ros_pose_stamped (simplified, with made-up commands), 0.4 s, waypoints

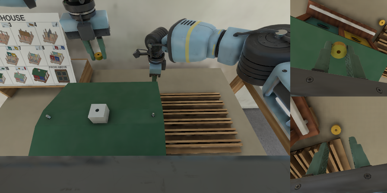R 597 -46 857, -1 0 -100, 100 -7 -1, 38. L 523 154 1057, -1 0 -100, 19 -98 0, 26. Base. Head 0 56. Camera 179 0 1315, 57 0 -82, 0 -100 0
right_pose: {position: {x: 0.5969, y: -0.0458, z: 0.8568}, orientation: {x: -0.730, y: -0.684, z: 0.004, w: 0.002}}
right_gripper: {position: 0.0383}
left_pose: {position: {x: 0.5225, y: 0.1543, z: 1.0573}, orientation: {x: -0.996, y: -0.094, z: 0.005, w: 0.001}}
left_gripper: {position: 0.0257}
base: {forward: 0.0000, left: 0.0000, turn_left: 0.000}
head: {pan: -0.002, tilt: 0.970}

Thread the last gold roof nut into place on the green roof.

right_pose: {position: {x: 0.5960, y: -0.0460, z: 0.8127}, orientation: {x: -0.730, y: -0.684, z: 0.002, w: 0.001}}
left_pose: {position: {x: 0.5221, y: 0.1547, z: 1.0573}, orientation: {x: -0.996, y: -0.094, z: 0.005, w: 0.001}}
left_gripper: {position: 0.0000}
base: {forward: -0.0001, left: -0.0001, turn_left: 0.000}
